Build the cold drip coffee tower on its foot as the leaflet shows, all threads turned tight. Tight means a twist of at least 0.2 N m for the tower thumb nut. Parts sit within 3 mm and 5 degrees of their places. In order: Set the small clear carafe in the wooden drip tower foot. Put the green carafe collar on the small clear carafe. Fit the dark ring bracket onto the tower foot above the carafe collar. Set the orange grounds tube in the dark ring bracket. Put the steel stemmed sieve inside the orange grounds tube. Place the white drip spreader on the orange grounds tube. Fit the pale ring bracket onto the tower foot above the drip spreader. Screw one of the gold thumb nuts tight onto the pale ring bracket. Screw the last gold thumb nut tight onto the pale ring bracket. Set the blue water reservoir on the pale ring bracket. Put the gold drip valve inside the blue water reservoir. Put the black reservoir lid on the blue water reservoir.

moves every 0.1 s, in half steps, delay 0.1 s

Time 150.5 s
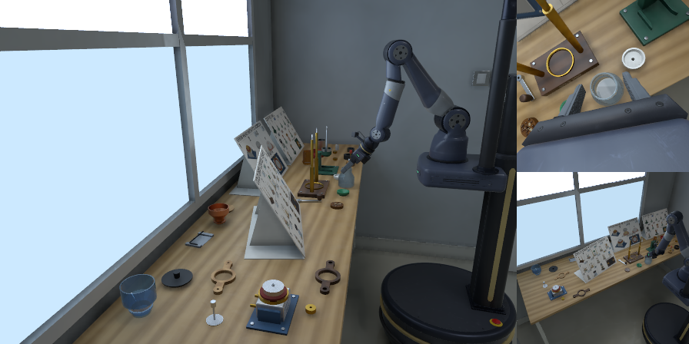C519 R596645671446577534553500585072e641517650

hold
hold
R500498500500498500460
R500498500500498500460
R501500501499500501460
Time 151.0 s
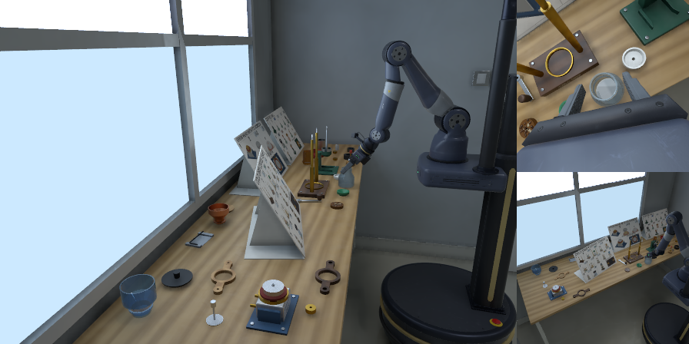C519 R596646671445577534553500585067e640517651

R501500501499500501460
R503500500500500500460
R503498500500500500490
R501498501500500500490
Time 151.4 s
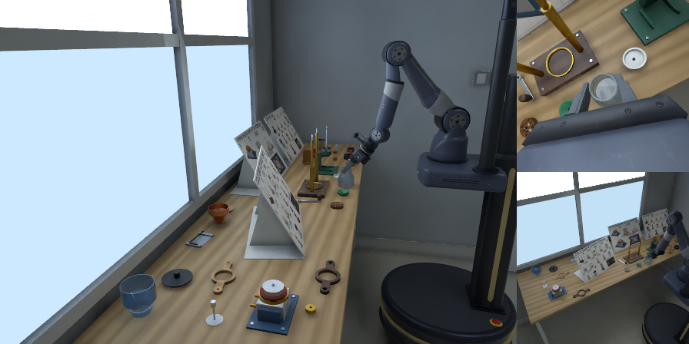C519 R596646671445576534553500585047e640517651

R501500501500500500490
hold
hold
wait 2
R500480500
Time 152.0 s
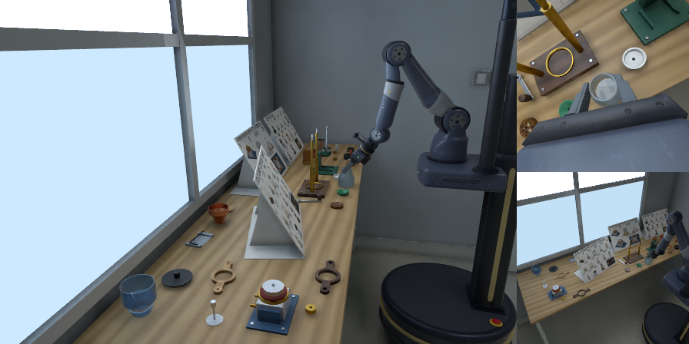C519 R596646671445576534553500585047e640517651

R494462495
R472450480500494500500
R445448465500488500500
R428448455500486500500
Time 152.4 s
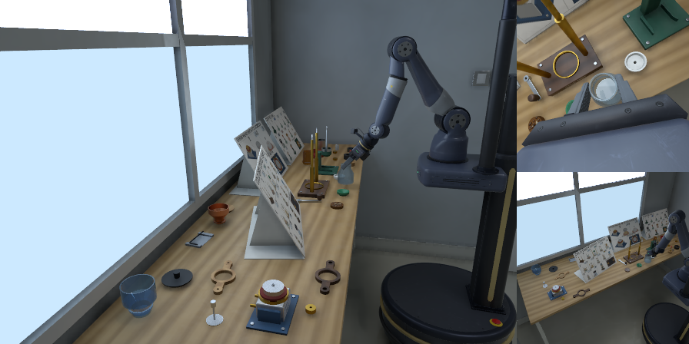C519 R592638668444577532550500587047e648511648

R421458454500484500500
R409476465500482500500
R401494479499480501500
R410512496499482501500
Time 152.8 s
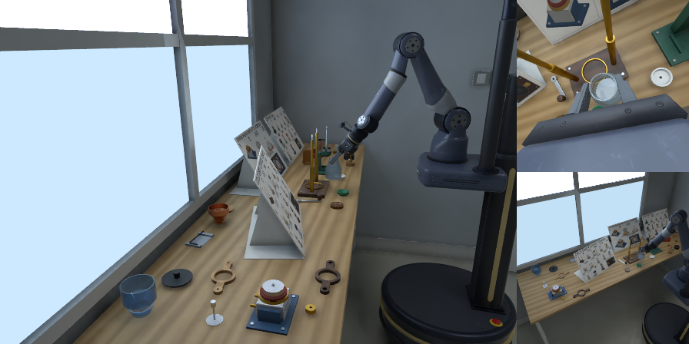C519 R573631659441577525539500592047e646512645

R427524510500486500500
R448524513501490501500
R468516512501494501500
R486506507
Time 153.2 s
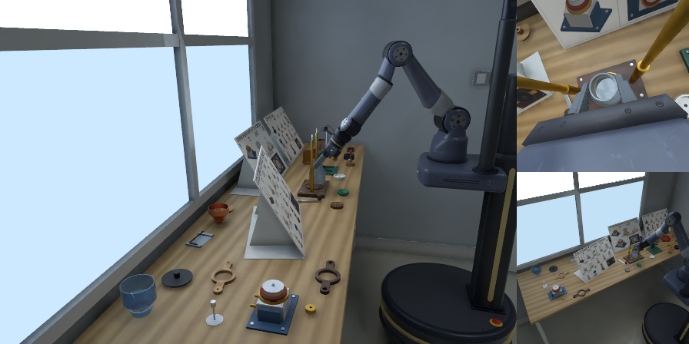C519 R559635660439577520530500595047e639518647

hold
hold
hold
hold
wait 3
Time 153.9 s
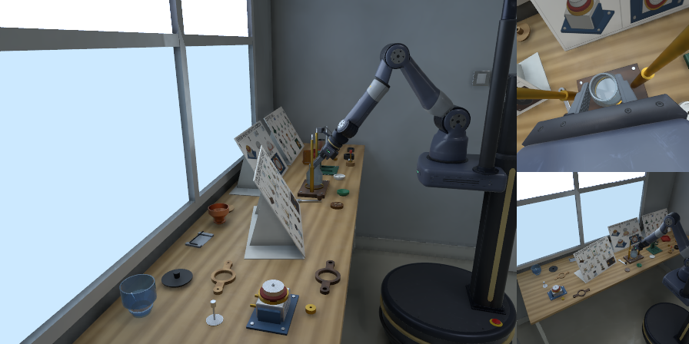C519 R557636660439577519529500596047e638519648

hold
hold
R502508504
R502516504499498501500
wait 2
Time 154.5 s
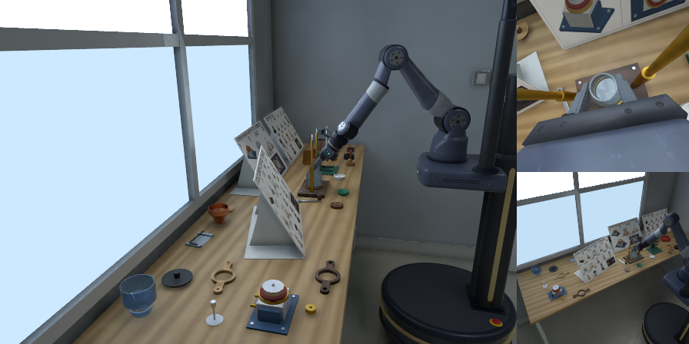C519 R557639661438576518529500596047e636521648

R503498500
hold
hold
R501504501500502500500
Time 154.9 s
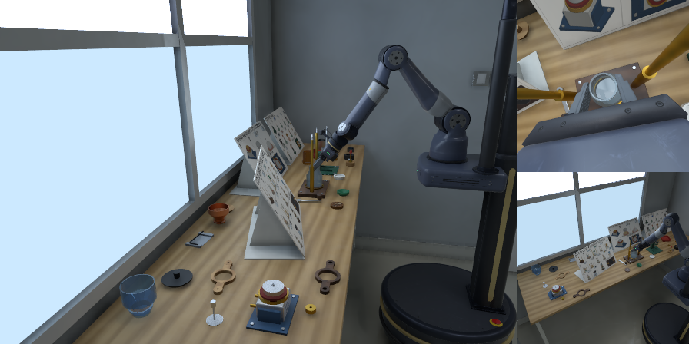C519 R557639661438576518529500596047e636521648

R500510503
R501510501501502499500
R501508501
hold
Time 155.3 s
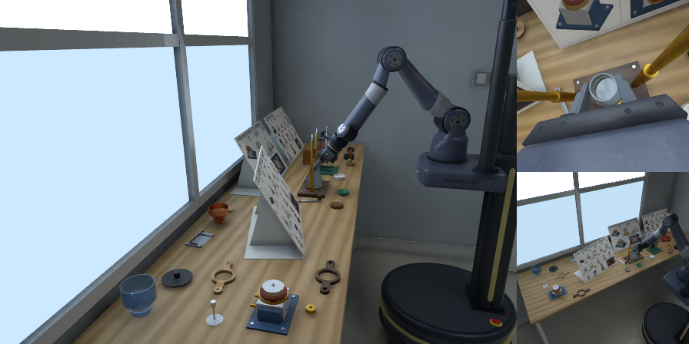C519 R557641661439577520530499595047e635522648

R504502501
hold
R504502501500500500500
hold
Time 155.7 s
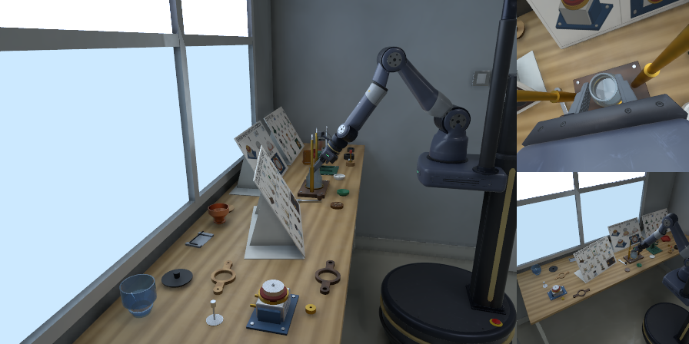C519 R557641661438576520530500595047e634522648

hold
R501500501500500500513
hold
R501498501
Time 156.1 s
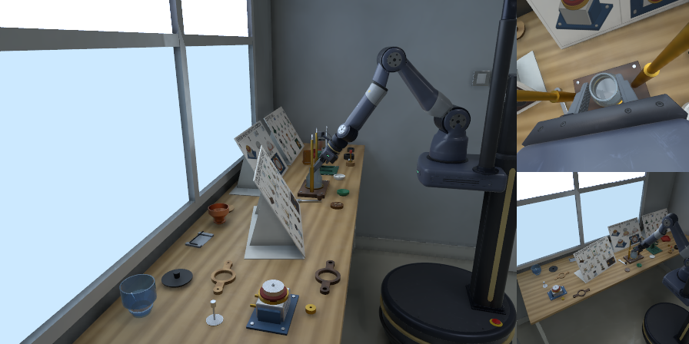C519 R557641661438576519530500595057e634523648

hold
hold
hold
R510482498
R521468494
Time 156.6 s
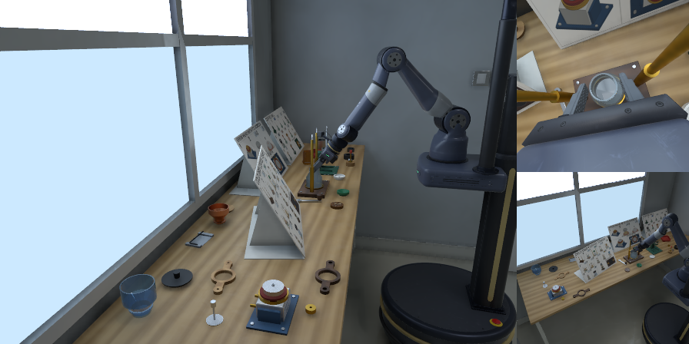C519 R557641661439576520530500595060e636521648

R535472485
R548488476
R560508468
R571526462500500500518
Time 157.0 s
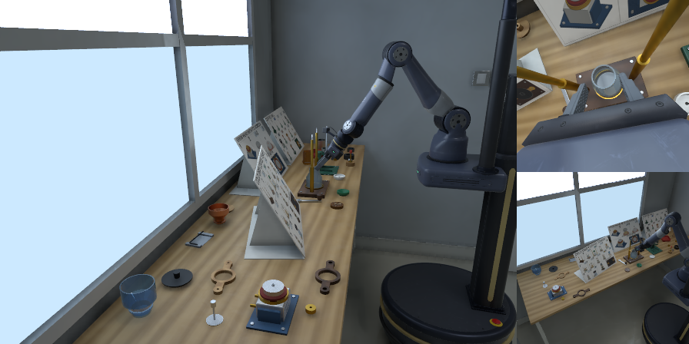C519 R565636657438576520530500595060e641516645

R582536452
R586538451
R581536454
R568530462
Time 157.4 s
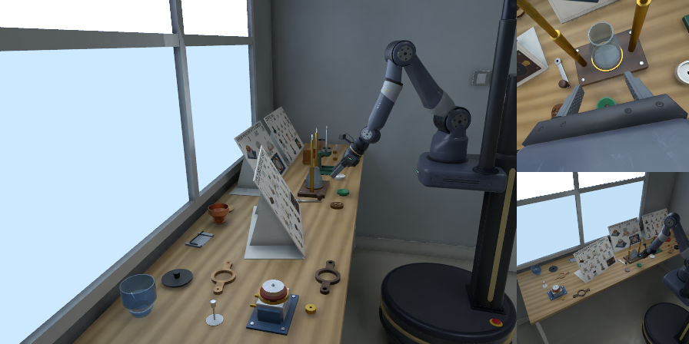C519 R580643648438576520530500595078e640517640

R552522471
R534514482
R517506493
hold
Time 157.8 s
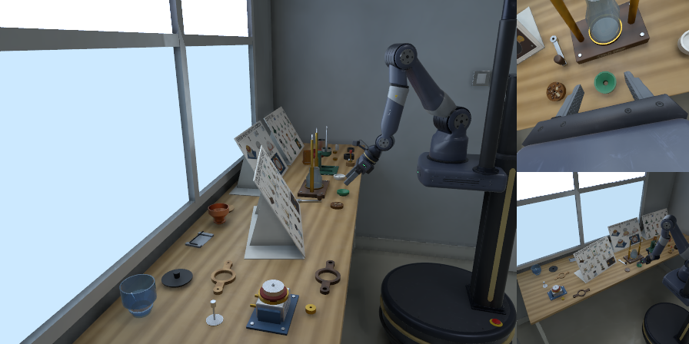C519 R592648642438576520530500595078e638520633

R501500501
hold
hold
R495512503
R489526504499498499500
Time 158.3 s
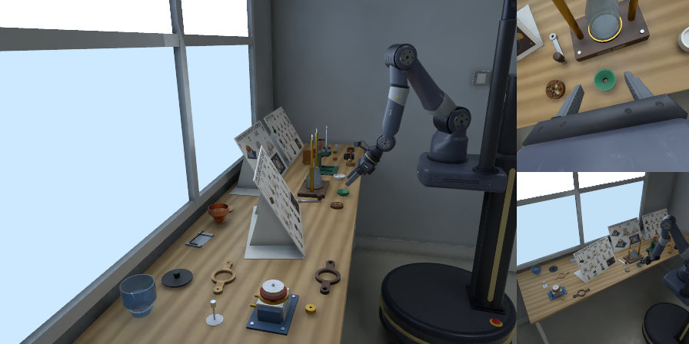C519 R592650641438576520530500595078e637521632

R485538505
R482540505
R485536505
R488528505
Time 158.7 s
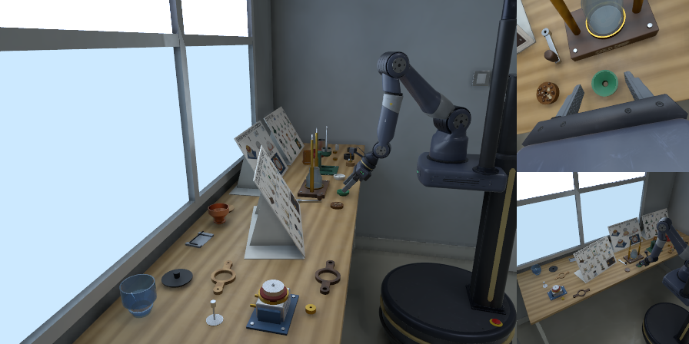C519 R588658642439577519529500596078e630529633

R490522505
R493518505
R497510503
hold
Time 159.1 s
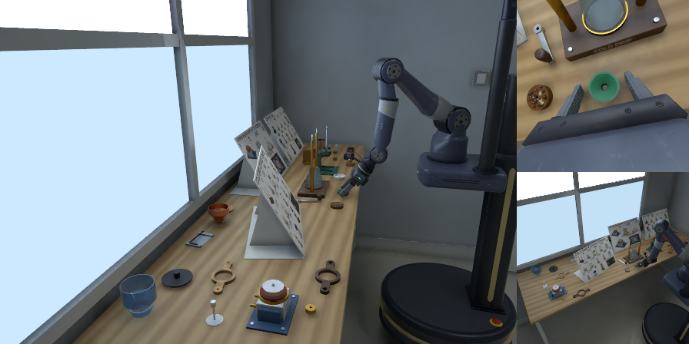C519 R586662643439577519529500596078e627533634

hold
R503500500500500500460
R503500500500500500460
R501498501500500500460
R501498501500500500460
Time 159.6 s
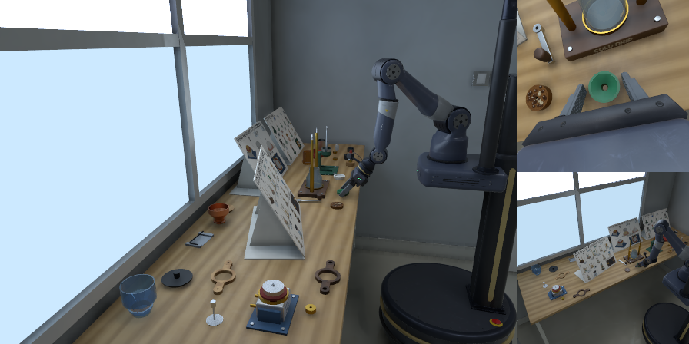C519 R586662643439577519529500596059e627533634

R501498501500500500460
R501498501500500500490
R501498501500500500490
R501500501500500500490
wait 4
R501482501
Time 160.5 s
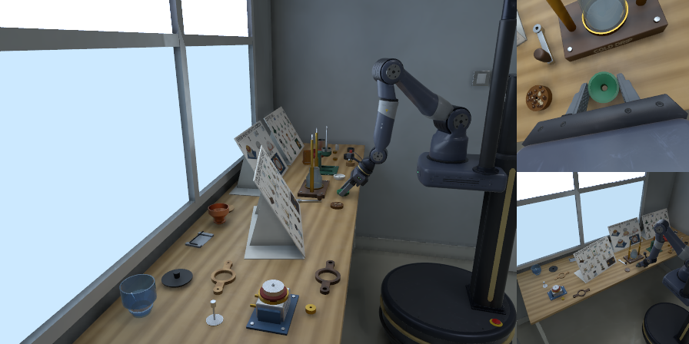C519 R586662643439577519529500596052e627533634

R501464501
R496440504
R489422509
R483410517
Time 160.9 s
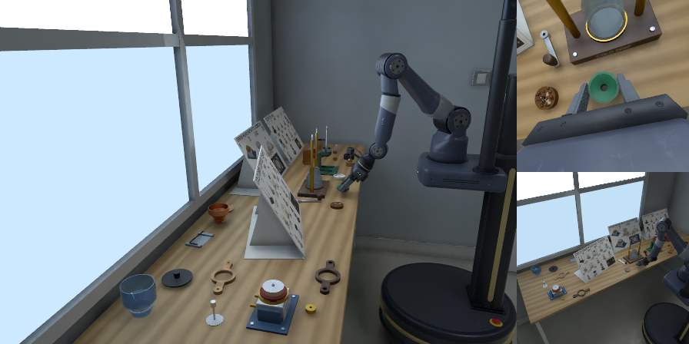C519 R586655643439577519529500596052e632526635

R473410524
R457420534
R443436543
R443456546
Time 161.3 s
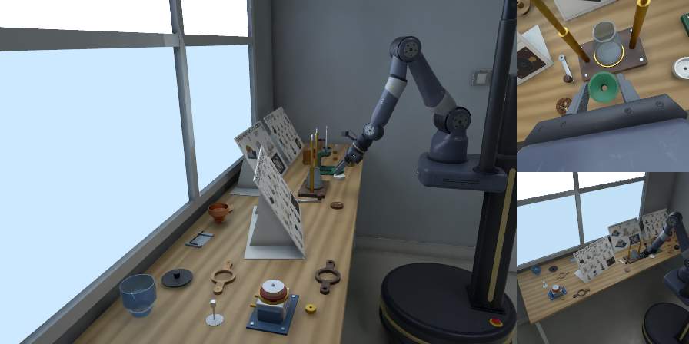C519 R579636648439577519529500596052e646512640

R447468541
R464480529
R474486520
R488490511
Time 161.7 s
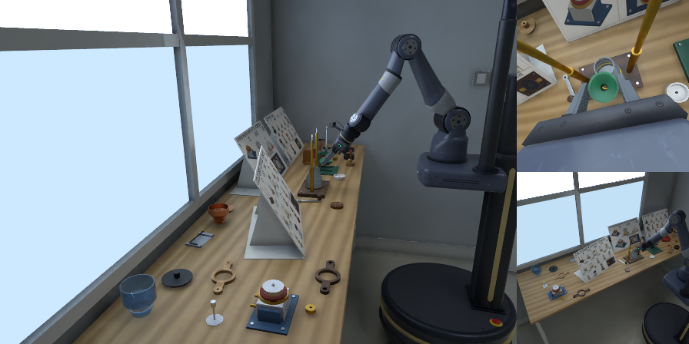C519 R568629657439577519529500596052e647511646

hold
hold
hold
hold
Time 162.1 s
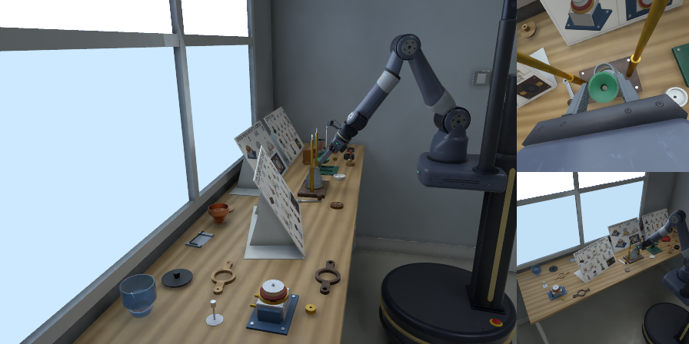C519 R566628658439577519529500596052e647511646

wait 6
R486506507
R472514513
R463518515
R461518514
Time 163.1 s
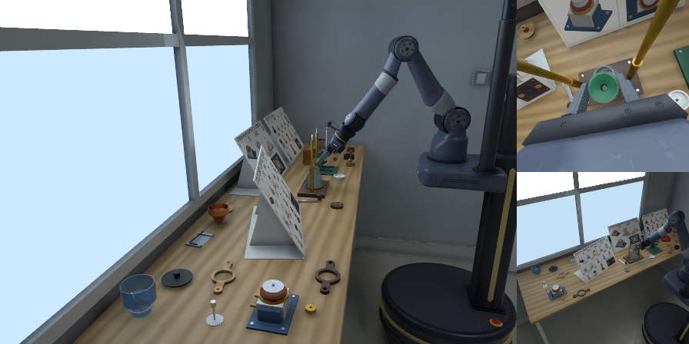C519 R563630659439577519529500596052e644513647

R472520510
R489516506
R497508503
R501500501499500501500
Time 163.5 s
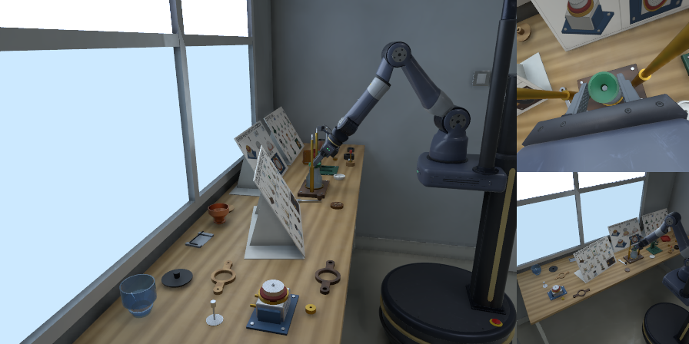C519 R557635661439577519529500596052e639518648

hold
hold
R500502500
R500506500
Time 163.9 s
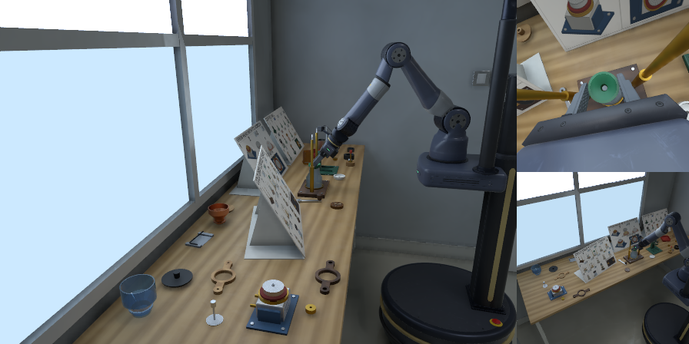C519 R557635661439577518529500596052e638519648

R501508501
R501508501
R501508501
R501506501
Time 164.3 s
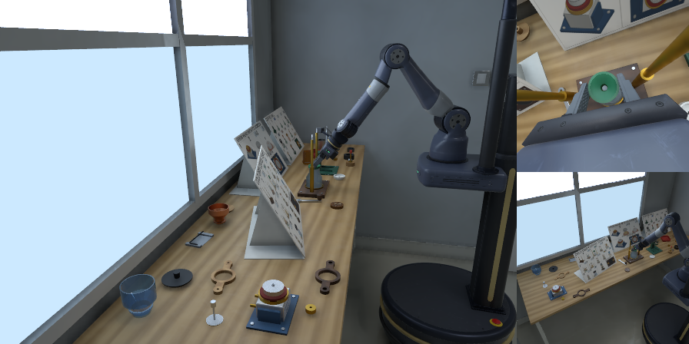C519 R557637661439577518529500596052e637520648

R503504500
R503502500
hold
hold
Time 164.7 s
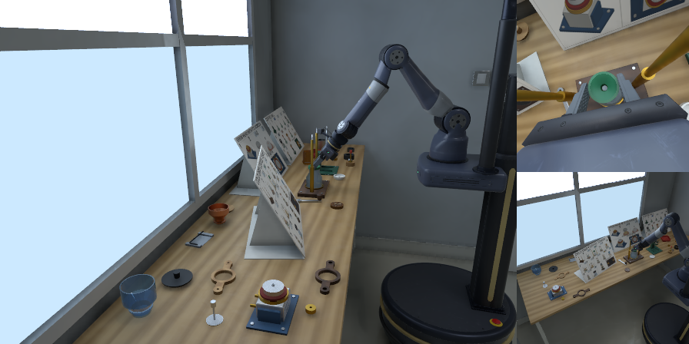C519 R557638661439577519529500596052e637520648

R503500500500500500513
R503498500
R501498501
hold
hold
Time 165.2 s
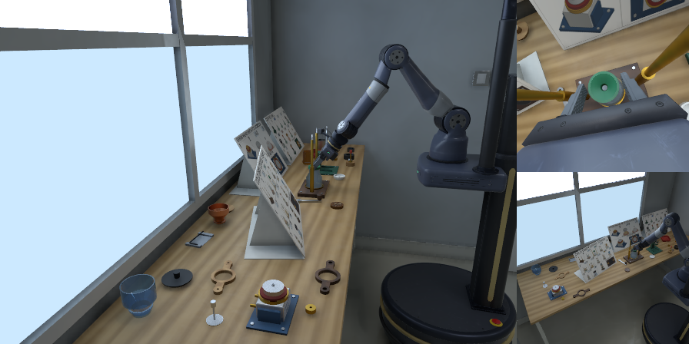C519 R557638661439577519529500596065e637520648

hold
R508484499
R515470495
R521468489500506497500
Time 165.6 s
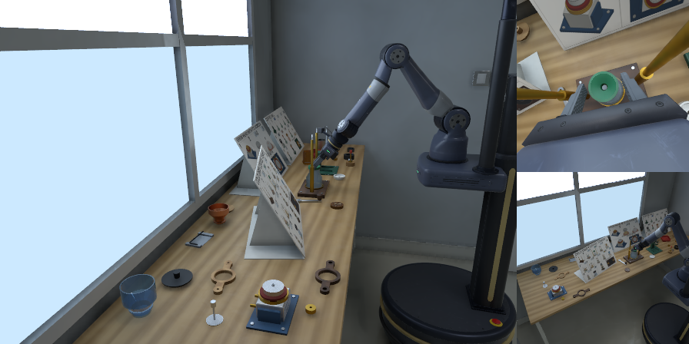C519 R558636661439577519529500596065e638519648

R525478484498514496500
R531488474498524493500
R537496464495532490530
R547500450491544486500
